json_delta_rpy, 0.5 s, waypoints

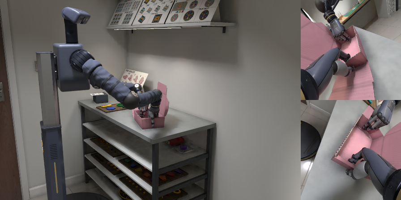R 501 -153 871, -3 -24 -97, 16 96 -24, 11, tips 15 30 124, 24 55 127, 6 56 126, -10 40 66, -22 39 59. L 519 72 879, -5 -17 -98, -4 99 -17, 0, tips 14 -41 124, 25 -53 125, 6 -54 125, -10 -43 56, -21 -41 50. Base. Camera -213 -1735 1457, 40 89 -23, 91 -41 0

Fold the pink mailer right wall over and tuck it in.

{"right": {"position": {"x": 0.9, "y": -3.2, "z": -3.4}, "rotation": {"roll": 0.2, "pitch": 0.3, "yaw": -0.3}, "grip": 0.00, "thumb": {"thumb_x": 4.1, "thumb_y": 34.3, "thumb_z": -14.9}, "index": {"index_x": -4.3, "index_y": -18.2, "index_z": -8.8}, "middle": {"middle_x": -1.1, "middle_y": -15.4, "middle_z": -9.1}, "ring": {"ring_x": -0.1, "ring_y": 0.5, "ring_z": -3.8}, "little": {"little_x": 1.1, "little_y": 0.0, "little_z": -3.4}}, "left": {"position": {"x": -1.6, "y": 0.4, "z": -10.9}, "rotation": {"roll": 0.7, "pitch": 1.7, "yaw": -0.3}, "thumb": {"thumb_x": 2.5, "thumb_y": -18.9, "thumb_z": -7.9}, "index": {"index_x": -3.6, "index_y": 11.2, "index_z": -4.7}, "middle": {"middle_x": -0.6, "middle_y": 9.3, "middle_z": -4.6}, "ring": {"ring_x": -0.4, "ring_y": 0.7, "ring_z": -0.3}, "little": {"little_x": 0.2, "little_y": 0.3, "little_z": 1.0}}}
